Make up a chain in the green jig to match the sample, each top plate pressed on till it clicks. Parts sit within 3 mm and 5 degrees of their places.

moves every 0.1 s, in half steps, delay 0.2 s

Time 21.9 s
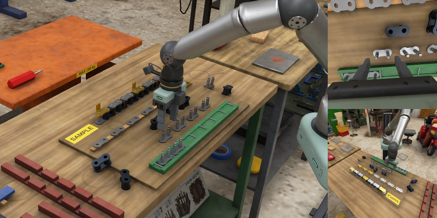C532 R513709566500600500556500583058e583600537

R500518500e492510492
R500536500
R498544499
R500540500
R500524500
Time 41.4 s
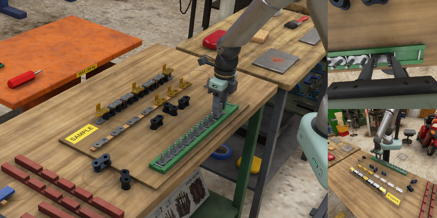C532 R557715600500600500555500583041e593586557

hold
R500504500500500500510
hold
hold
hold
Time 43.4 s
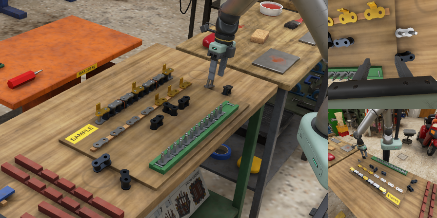C532 R557704642491599487559515579058e588590583

R499528554495502503500
R499524527
R499512510
hold
hold
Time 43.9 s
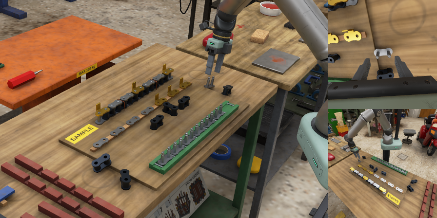C532 R557710661488598482560522577058e583600601

hold
R499516496499500502500
R496536493498500501500
R496544493
R495538495e482522503
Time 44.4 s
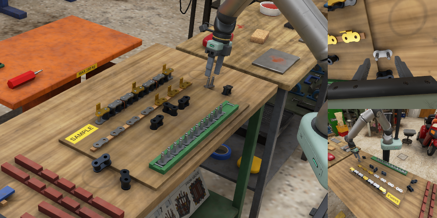C532 R556713661487597481559523577058e582601601

R497522495
hold
R500500500
R500500500500500500460
R500500500500500500460
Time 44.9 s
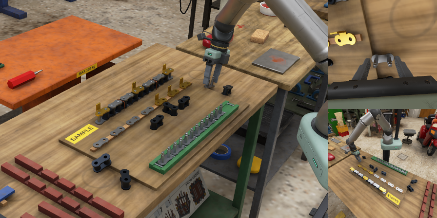C532 R555720660487597481559523577058e579605603

R500500500500500500460
R500500500500500500490
R500496500500500500490
R501480498500500500490
R502458492
R506438471502498499500
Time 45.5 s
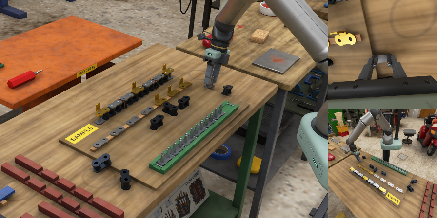C532 R555720660487597481559523577041e579605603

R511430445505498495500
R518446420510498493500
R523470405513496491500
R525482397513494491500e542452408
R525486397513494491500e546458411
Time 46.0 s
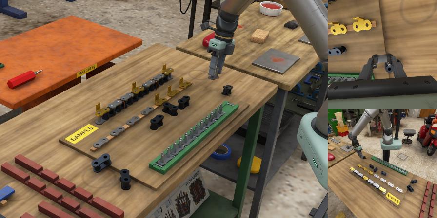C532 R558704646491599487559516579041e589589584

R524492399513496489500e548464418
R523500405515496490500e543472427
R517520426510496494500e520488452
R512542449
R506550472
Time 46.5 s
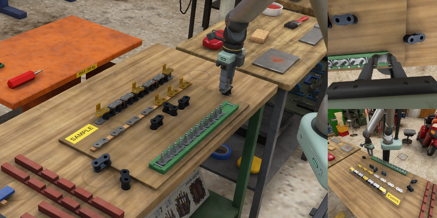C532 R564703618499600500556501583041e600581564

R503544488
R501526496
hold
hold
hold
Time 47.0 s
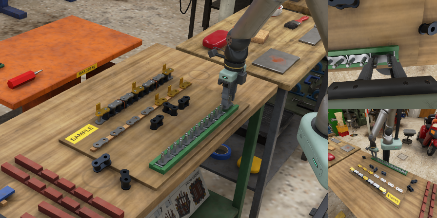C532 R566713613500600500556500583041e595583565

hold
hold
R499504502
R499510502
R500512500
R500512500
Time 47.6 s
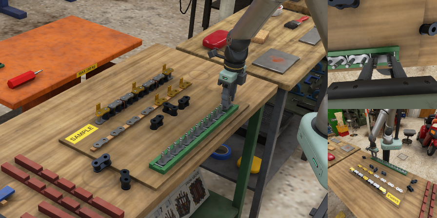C532 R566714613499600500556500583041e594584565

R500508500
hold
hold
R500504500501500498510
hold
hold
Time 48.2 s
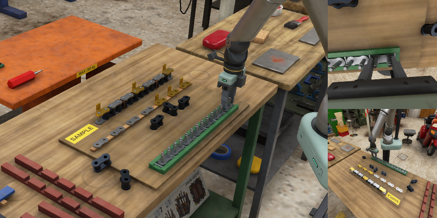C532 R566715613500600500556500583041e593585566

hold
R500488500
R500468500
R498442499
R494416498
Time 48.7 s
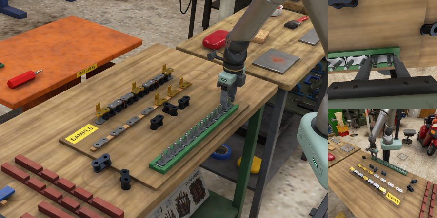C532 R566714613500600500556500583051e593585565

R472422494500502500491
R435458488e492508475
R407494484500502500500e447532473
R397518482500502500500
R397528484500502500500
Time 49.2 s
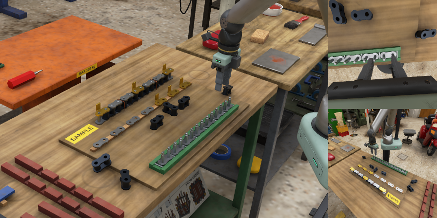C532 R556698612500600500556500583042e602580560

R395530483500502500500
R397530482499504502500
R399530482
R416532487e446556493
R446534491
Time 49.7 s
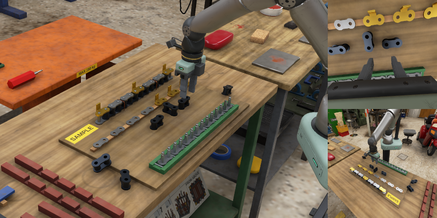C532 R528705607500600500559500581042e583594555

R474526495
R490512499499502502500
hold
R502500501500500500500
hold
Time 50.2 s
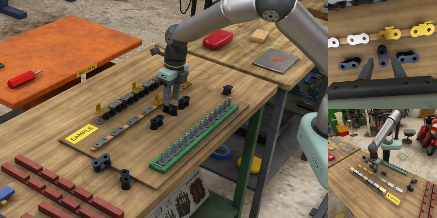C532 R517711605500600500559500581042e574603555

R500506500
R500520500500498500500
R500530500
R500532500
R500524500
hold
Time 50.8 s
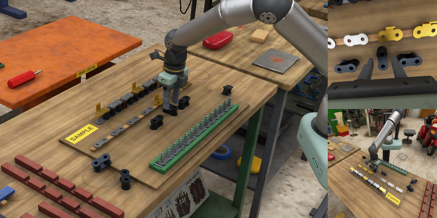C532 R517716605500600500558500581042e572605555

R500502500500500500460
R500500500500500500460
R500500500500500500467
hold
R502488501
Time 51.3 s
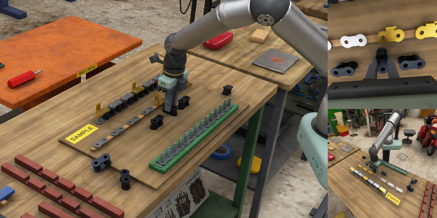C532 R517718605500600500559500581021e571606556

R504468501
R515450500500494500500
R531442500500484500500
R541448501500466500500
R543464502500444500500
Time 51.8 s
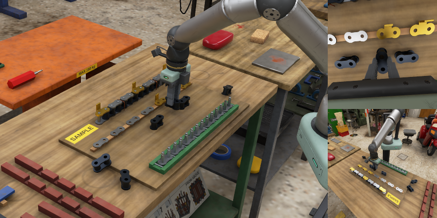C532 R521709605500600500554500584021e577599556

R549476503501432498500e543460518
R560480502501428498500e549458518
R566480502500428500500e556454524
R570478503500428500500e561454527
R570478503500428500500e563458526
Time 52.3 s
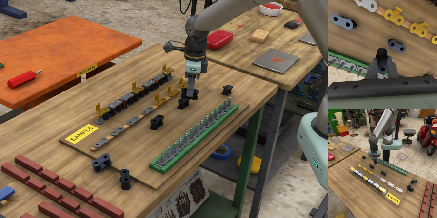C532 R534702606500600500501500600021e588589559

R568478500501428498500
R563480503501428498500
R555486503500428500500
R549496503500438500500
R543512502501454498500
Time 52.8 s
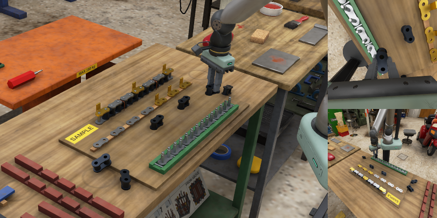C532 R552697607500600500437500578021e605578567

R533526501501474498500
R518538501500490500500
R508534500
hold
hold
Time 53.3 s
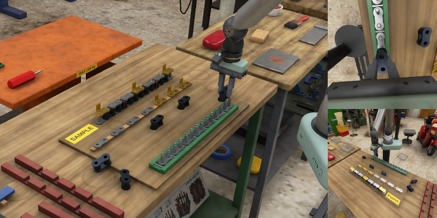C532 R561703607500600500417500555021e610576570

R500498500
hold
R500504500
R500512500
R500524500
R500532500
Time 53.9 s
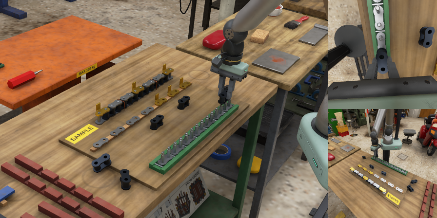C532 R561704607500600500417500556021e607577571

R500536500
R500538500
R500528500
R500512500
hold
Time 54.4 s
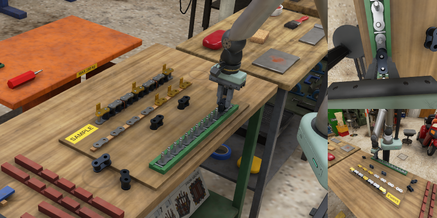C532 R561714607500600500417500555021e600581573

hold
R500502500500500500513
hold
hold
hold
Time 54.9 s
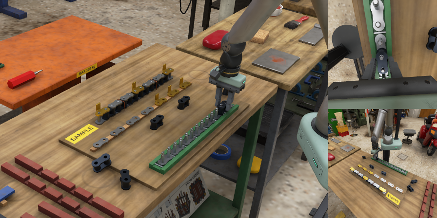C532 R561715607500600500417500556034e600581573

R501488498
R500468500
R504452516498500501508e537480496
R510444540493498504500e542480512
R515458566490496507500
